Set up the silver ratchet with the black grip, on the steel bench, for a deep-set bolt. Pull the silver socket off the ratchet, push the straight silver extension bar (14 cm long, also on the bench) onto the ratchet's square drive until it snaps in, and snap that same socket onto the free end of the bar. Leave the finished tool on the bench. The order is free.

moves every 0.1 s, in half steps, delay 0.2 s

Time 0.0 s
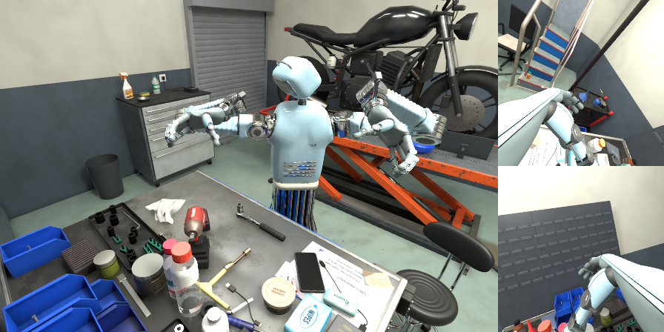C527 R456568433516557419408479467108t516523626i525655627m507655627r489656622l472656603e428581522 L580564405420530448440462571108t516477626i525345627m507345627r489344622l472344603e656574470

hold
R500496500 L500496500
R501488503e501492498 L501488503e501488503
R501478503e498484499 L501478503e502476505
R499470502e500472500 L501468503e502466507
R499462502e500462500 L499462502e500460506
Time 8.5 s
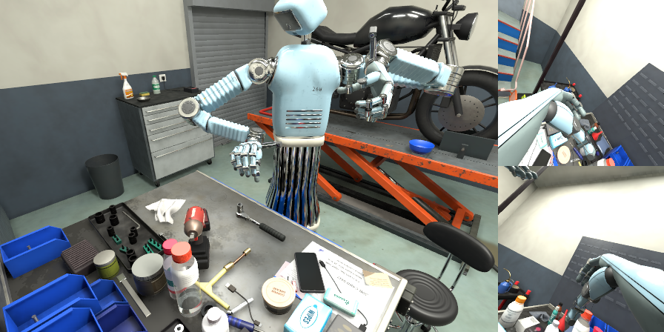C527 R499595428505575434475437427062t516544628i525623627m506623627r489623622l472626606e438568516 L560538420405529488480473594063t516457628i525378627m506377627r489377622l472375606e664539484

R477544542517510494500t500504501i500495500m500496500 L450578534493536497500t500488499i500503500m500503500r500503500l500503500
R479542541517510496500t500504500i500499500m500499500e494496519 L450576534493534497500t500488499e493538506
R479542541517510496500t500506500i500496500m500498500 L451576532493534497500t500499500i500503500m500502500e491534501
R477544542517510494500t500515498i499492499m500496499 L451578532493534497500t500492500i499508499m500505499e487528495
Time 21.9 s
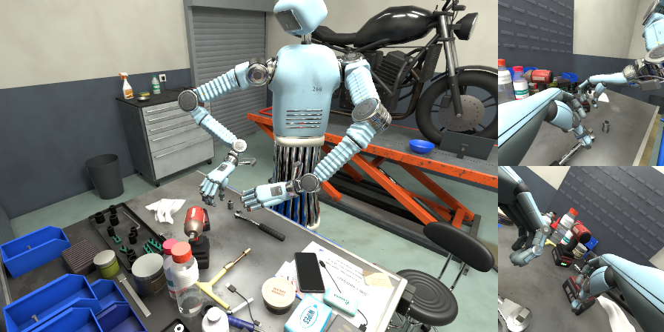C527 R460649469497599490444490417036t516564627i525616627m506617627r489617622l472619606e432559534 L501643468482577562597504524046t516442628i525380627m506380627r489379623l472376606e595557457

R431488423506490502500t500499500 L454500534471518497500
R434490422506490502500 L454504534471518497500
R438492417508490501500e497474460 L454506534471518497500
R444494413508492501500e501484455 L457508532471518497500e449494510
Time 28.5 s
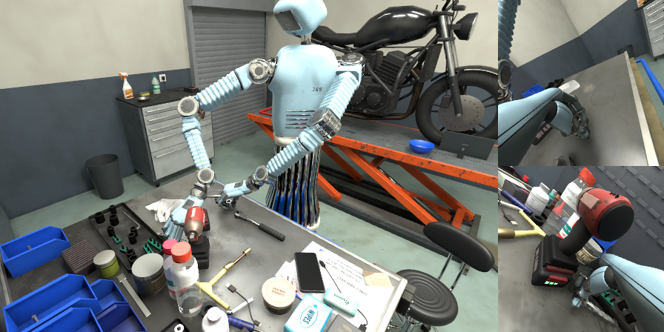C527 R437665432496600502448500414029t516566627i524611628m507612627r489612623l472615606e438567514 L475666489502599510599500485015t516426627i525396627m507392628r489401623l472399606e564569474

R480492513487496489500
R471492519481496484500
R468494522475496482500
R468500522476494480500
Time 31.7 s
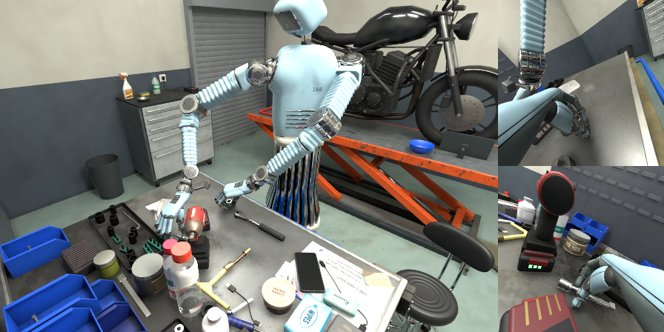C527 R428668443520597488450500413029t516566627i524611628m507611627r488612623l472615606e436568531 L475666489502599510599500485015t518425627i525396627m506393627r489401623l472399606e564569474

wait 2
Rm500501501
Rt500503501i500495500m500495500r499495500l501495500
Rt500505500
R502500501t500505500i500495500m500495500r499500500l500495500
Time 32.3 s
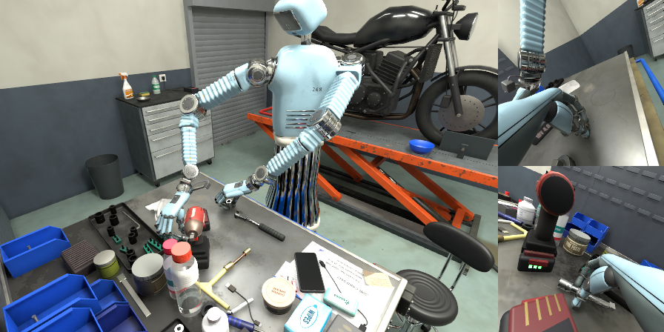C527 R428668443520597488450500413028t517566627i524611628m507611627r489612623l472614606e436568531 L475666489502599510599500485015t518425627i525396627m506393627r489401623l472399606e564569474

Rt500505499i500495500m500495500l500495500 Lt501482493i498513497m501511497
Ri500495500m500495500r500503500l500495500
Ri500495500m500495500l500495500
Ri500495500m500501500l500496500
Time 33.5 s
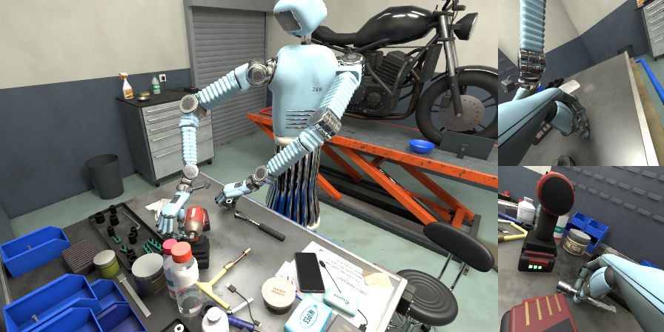C527 R428668443521597488450500413007t516577627i524600627m506602627r488606621l472601606e436568531 L475666489502599510599500485015t516426627i525396627m507393627r489401623l472399606e564569474

R502500501t502515493i498486497r500498500l500498500 Lt502482493
Rm500491498l501498500
Rt501515494i498488497r500498501l500499500
Rt501514494i499489497
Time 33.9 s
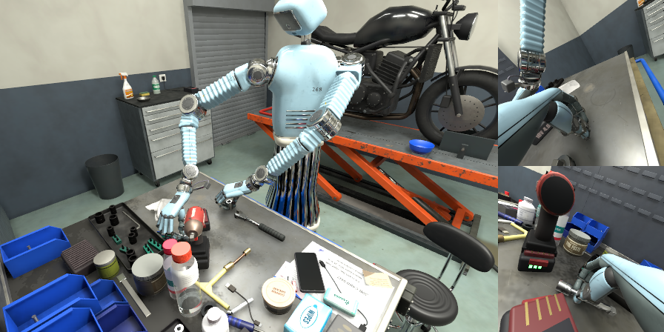C527 R428668443521597488450500413007t516576626i525599627m507600628r488604621l472598606e436568531 L475666489502599510599500485015t516426627i525396627m507393627r489401623l472399606e564569474

R502496501t501513495i499490498m499493498 L502496501
R502474501t501512495i499491498r500498500 L503476499500502500500
R502448501499498502500t501512496i498492498m500494498 L502456494502504501500
R502432501500494511500t501511496i498493498l500499500 L504452489506514500500t502480492i498513496m499512496
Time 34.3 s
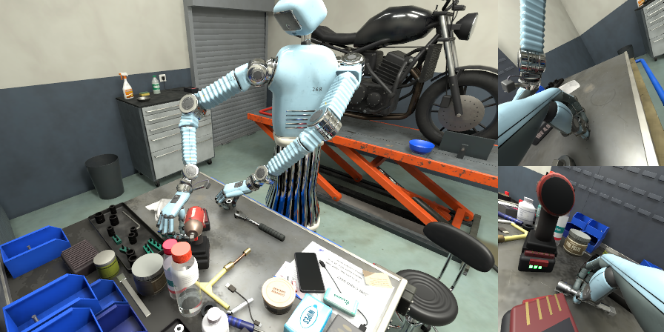C527 R429666443521597488450500413008t516575626i525598627m506600628r488603622l472598606e435566531 L475664489502599510599500484015t516426627i525396627m507393627r489401623l472399606e564568473

R506430500500488517500t501510496 L507456483509526499500t503478491i498515496
R508436501497484523500i499493498 L510462476511524500500t503475489i498516495m500513495e476456495
R512442503495480528500l500499500 L514466469509512499500t503475489i498517495m500514496e501476487
R521448506495478530500t501511496 L521474463507492498500
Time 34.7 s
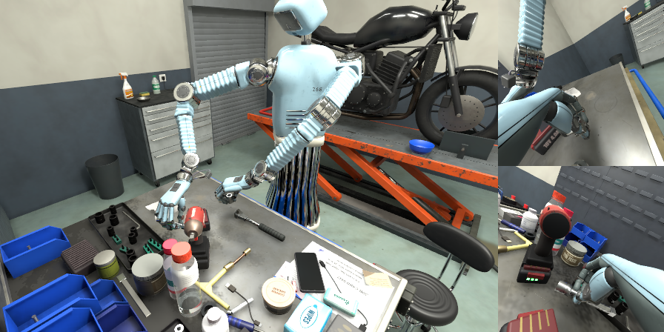C527 R429652443510599488457494410008t516574626i525598627m507600628r488602622l472597606e430553532 L476655486504599516596501471015t516425627i525396627m506393627r489401623l472399606e559556470

R529450509495478528500e492460499 L523480459504474500500
R535458514497480529500e494466500 L520486461504468501500
R539462515496480531500e496476505 L520490461502466501500
R543472521497480529500e498486506 L521494459503466499500
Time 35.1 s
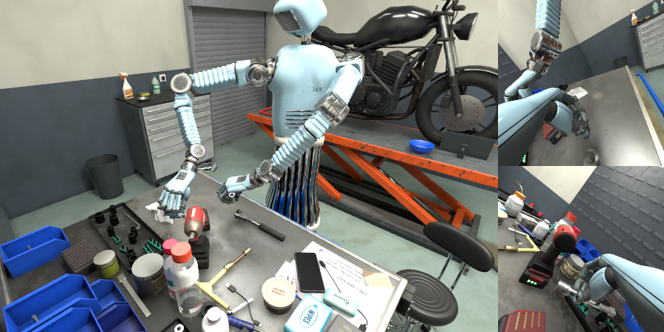C527 R433641445489598485475482405008t516574626i525598627m507600628r488602622l472597606e429545532 L480650478501598520599502484014t516425627i525396627m506393627r489401623l472399606e568554464

R547478523497480529500t501510497 L523496459504466500500
R551486524497480529500 L521496457502466501500
R552490525497478529500l500499500 L521496459502466501500
R552492525497478529500i499494498 L523498459502466501500e569556510
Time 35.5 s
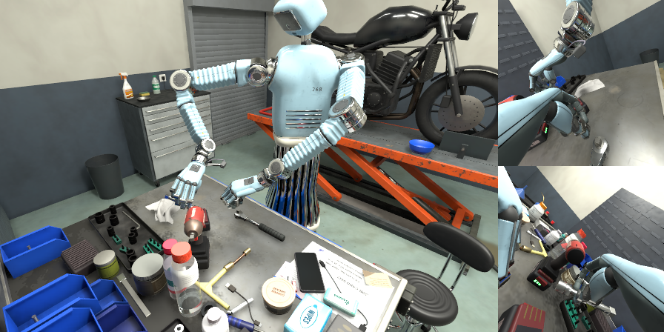C527 R442636450470593479494476403008t516574627i525598627m507599628r488602622l472597606e428544534 L484649468496598522599502511014t516425627i525396627m506393627r489401623l472399606e582559460

R552496525495480528500 L523500459504466501500e568566523
R552496525495480528500t501509497m499495498 L523502459504468500500e559566530
R552494527496480531500 L521502459503468499500e547558534
R550496526496480531500 L518506464502470501500e534552533
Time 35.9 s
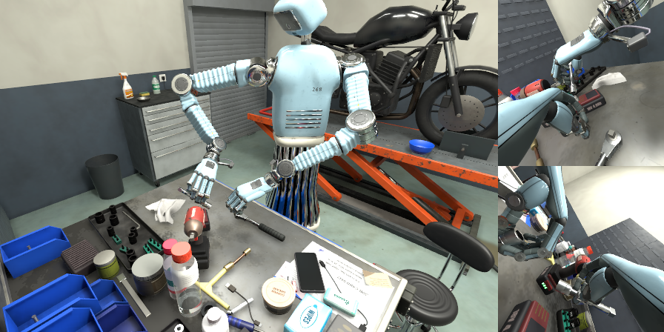C527 R453634455454584470515474405008t516574627i525598627m507599628r488602622l472596606e429548537 L489649459491597523594501535014t516425627i525396627m506393627r489401623l472399606e596572464

R550496526497480529500t501510496 L515510472502472501500e522544532
R550498526497480529500 L511514478500478500500
R550496526497480529500t501511496m500495497 L507514488500484500500
R550496526497480529500i499493498 L504514495500488500500
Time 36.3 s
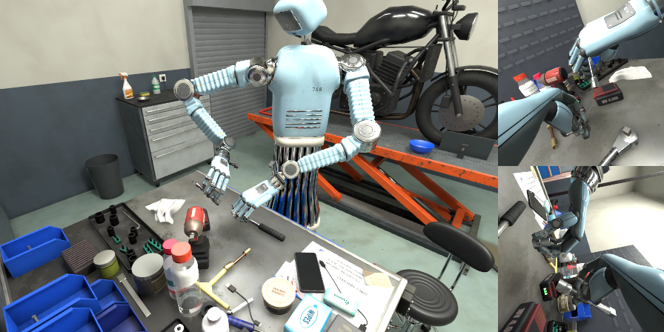C527 R464633461440568458538478410008t517574626i525598627m506599628r488601622l473596606e431553539 L492652452486597521584500555014t516425627i525396627m506393627r489401623l472399606e601581471

R550498526497480529500t501512496m500494497l500499500 L502510501500492500500
R550498526497480529500 L499504502499496502500
R549502528497478529500
R547508527497478529500t501511496e509522504
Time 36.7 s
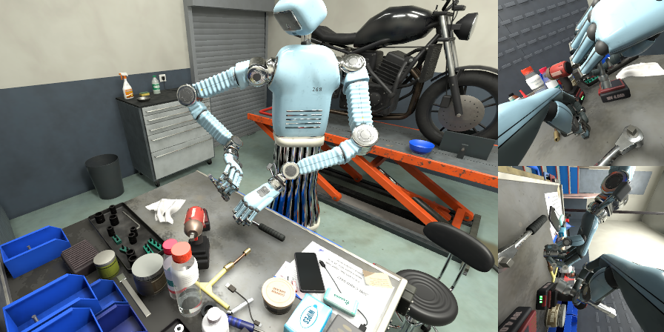C527 R474631466434555448553485417008t517574627i525598627m506599627r488601622l473595606e433558542 L493654452485597521581500559014t516425627i525396627m506393627r489401623l472399606e601585475

R546514525497480529500
R541524523495480530500
R535534520495480528500
R526540517499482525500
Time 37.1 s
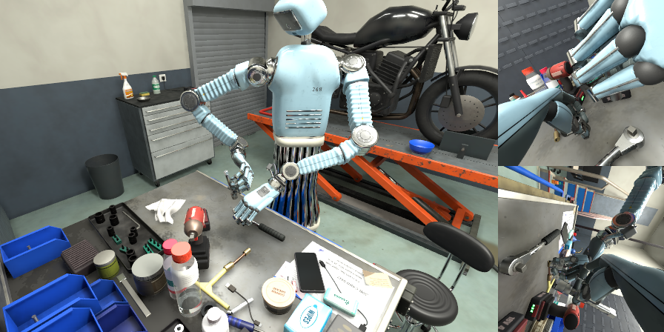C527 R483634471433537436568496427008t517574627i525598627m506599627r488601622l473595606e435565544 L492654452485597521581500559014t516425627i525396627m506393627r489401623l472399606e601585475

R517540511498486521500
R510542506500492511500
R504542501
R502536501
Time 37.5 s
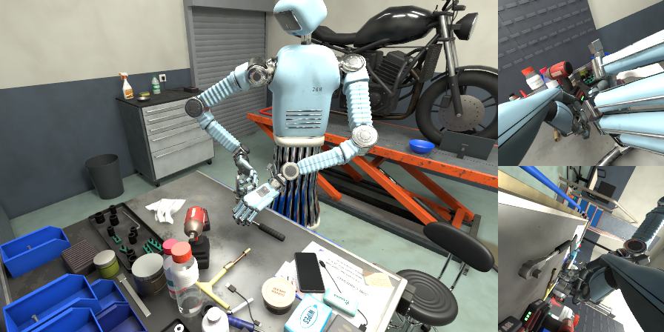C527 R487642473435526428575505434008t517574627i525598627m506599627r488601622l473595606e439572545 L492654452485597521581500559014t516425627i525396627m506393627r489401623l472399606e601585475

R502524501
R502512501500500500500
hold
hold
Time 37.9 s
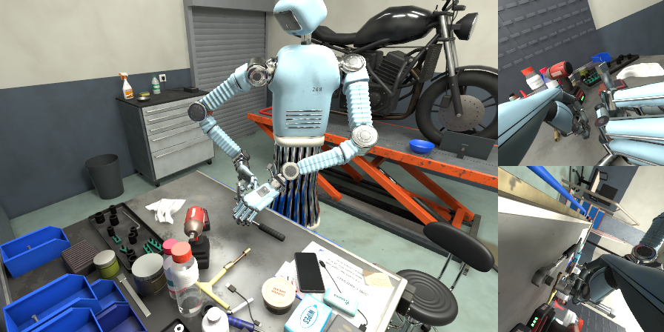C527 R488648473435526428575505434008t517574627i525598627m506599627r488601622l473595606e441575545 L492654452485597521581500559014t516425627i525396627m506393627r489401623l472399606e601585475

hold
R499500502502500501500t501517493i498489497m500492497r500498499
R497502501504500501500t502524489i497484495m499490496r500497499l500499500
R498504499506498500500
R500506500506498500500
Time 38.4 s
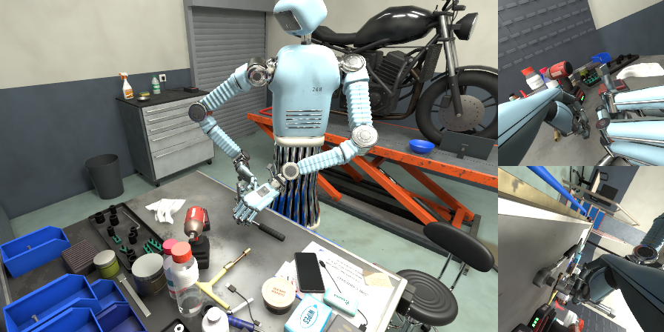C527 R487649473435527429575507434007t517575626i525598627m506599627r488600622l473595606e441575545 L492654452484597521581500559014t516425627i525396627m506393627r489401623l472399606e601585475

R500508500t502524489m500490496r500497500
R500508500l501499500
R502508501
R502508501
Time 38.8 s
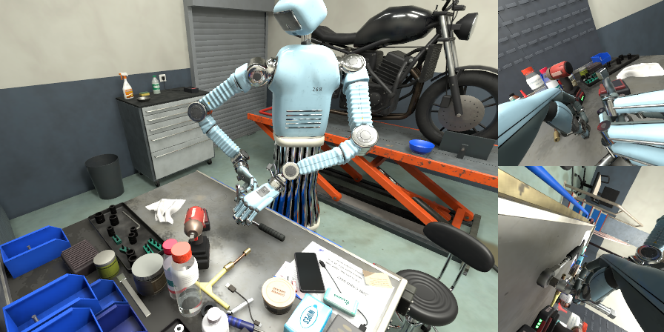C527 R487651473436529429576508435007t517575626i525598627m507599627r488600622l473595606e441575544 L492654452484597521581500559014t516425627i525396627m506393627r489401623l472399606e601585475

R500498500
R499498502
R499498502
hold
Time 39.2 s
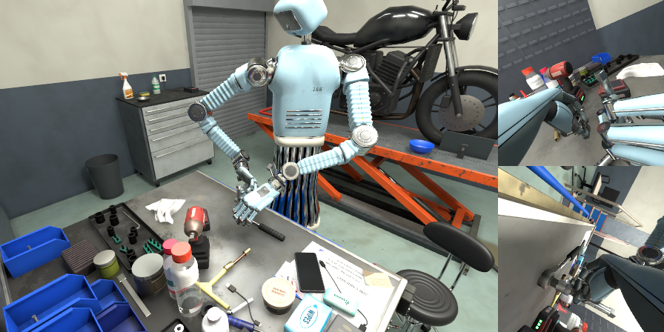C527 R487651473436529429576509435007t516575626i525598627m507599627r488600622l474594606e441575544 L492654452485597521581500559014t516425627i525396627m506393627r489401623l472399606e601585475

hold
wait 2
R501502503500502500500
R502502505
R501504509m499489495r501496499l499500500
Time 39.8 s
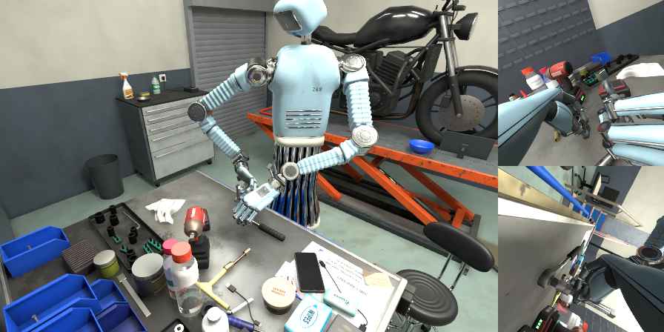C527 R487651473435529429575508435007t516575626i525598627m507599627r488600622l474594606e441575544 L492654452485597521581500559014t516425627i525396627m506393627r489401623l472399606e601585475

R501504509
R500504511
R500504511
R499506513
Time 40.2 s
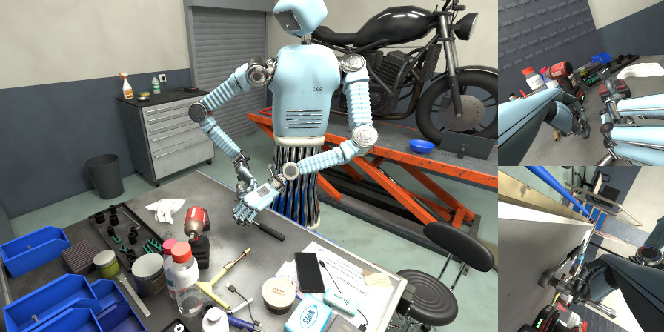C527 R487651474435528429575508435007t516575626i525598627m506599627r489599622l473594606e441575545 L493654452484597521581500559014t516425627i525396627m506393627r489401623l472399606e601585475

R499506513502500501500
R498508510500496500500
R498508506
R499504502496504500500
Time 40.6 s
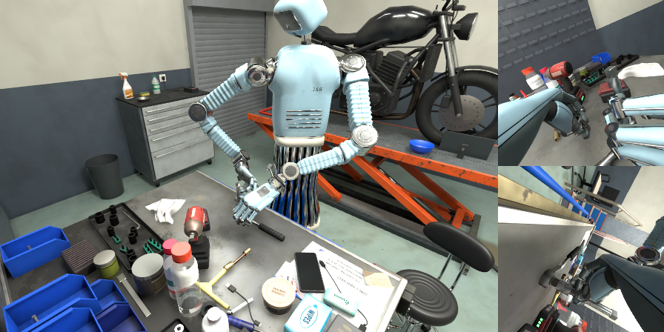C527 R487652476436528429575508435007t517575627i525598628m506598627r489599622l473595606e442575545 L493654452484597521581500559014t516425627i525396627m506393627r489401623l472399606e601585475

R500506500493510502500
R499506502491504501500
R499506504490494498500
R499504502490496498500
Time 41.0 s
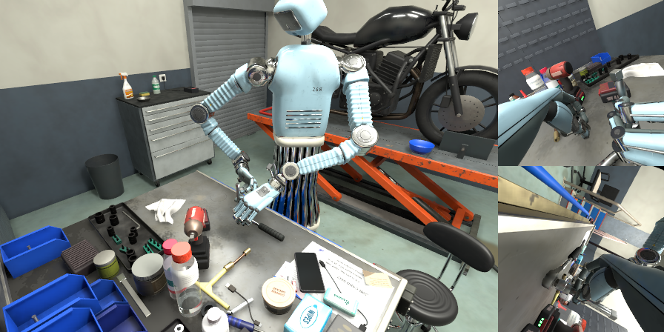C527 R487653476434525429574505433007t517575627i525598627m506598627r489599622l473594606e444579546 L493654452484597521581500559014t516425627i525396627m506393627r489401623l472399606e601585475

R499502502490502498500
hold
R502500501
hold
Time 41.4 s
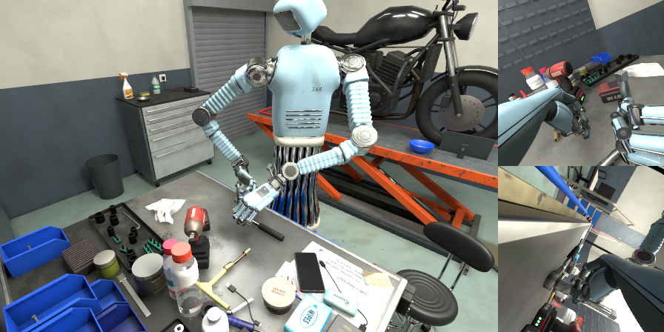C527 R487653476435521427575499434007t517575627i525598627m506598627r489599622l473594606e446581547 L492654452485597521581500559014t516425627i525396627m506393627r489401623l472399606e601585475

hold
R502500501
R502502501499500502500
R502508501
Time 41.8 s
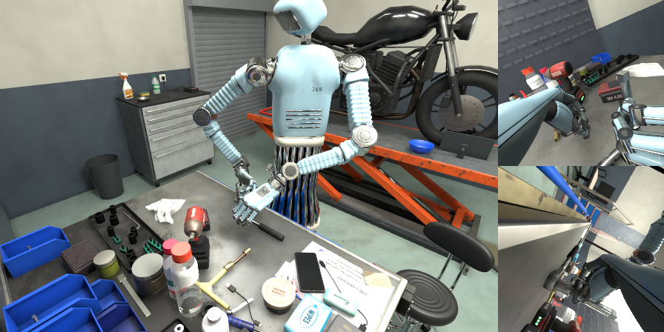C527 R487654476435521427575499434007t517575627i525598627m506598627r489599622l473595606e446581547 L492654452485597521581500559014t516425627i525396627m506393627r489401623l472399606e601585475

R500512500
R499516502
R499518502
R499520502t503525488m500491497l500499500
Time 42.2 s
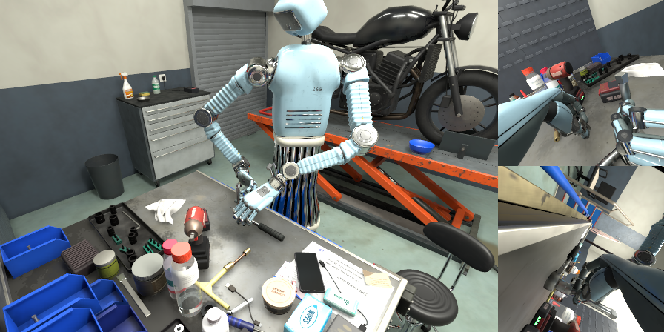C527 R487654476435519426575499434007t515575627i525597627m506598627r489599622l473595606e447582547 L493653452484597521581500559014t516425627i525396627m506393627r489401623l472399606e601585475

R499520504
R499520504 Li497518494m500514495
hold
hold
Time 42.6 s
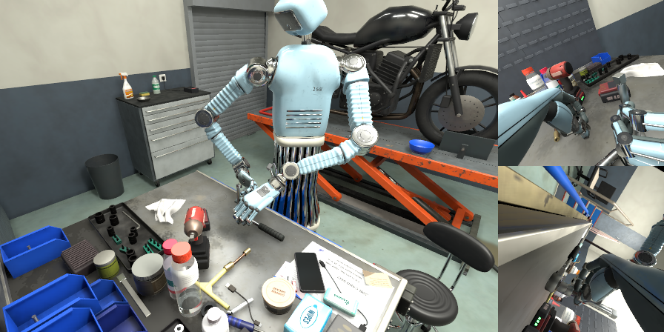C527 R487655476435519426575499434006t513575626i525597627m506599627r489600622l473594606e448583546 L493653452484597521581500559014t516425627i524396627m506393627r489401623l472399606e601585475

R499510502
R500504500
R500500500
R502494501
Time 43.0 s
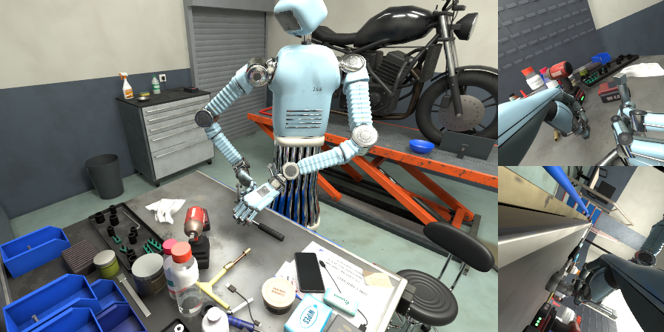C527 R487655476435520427575499434007t514575626i525597627m506599627r489599622l473594606e447582547 L492654452484597521581500559015t516425627i524396627m506393627r489401623l472399606e601585475

R502492501
R503490499
hold
hold
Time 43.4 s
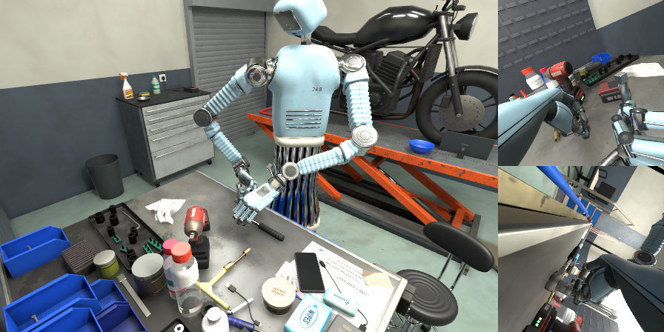C527 R487654476435521427575500434007t514575626i525597627m506599627r489599622l473594606e446581547 L492654452485597521581500559015t516425627i524396627m506393627r489401623l472399606e601585475

hold
R500500500 L498486506498510499500
R500504500 L496470511496520499500
R500506500 L495456513495528496500
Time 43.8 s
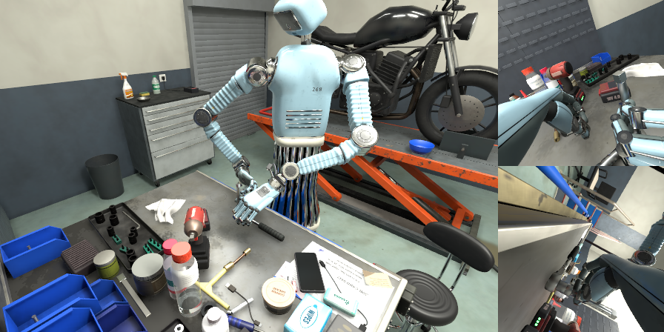C527 R487654476435521427575500434007t514575626i525597627m506599627r489599622l473594606e446581547 L492653452485597521582500557015t516425627i524396627m506393627r489401623l472399606e601584474

R502506501 L493450517496532494500
L493444519495536496500
L493444519495538496500
L493444519494536493500
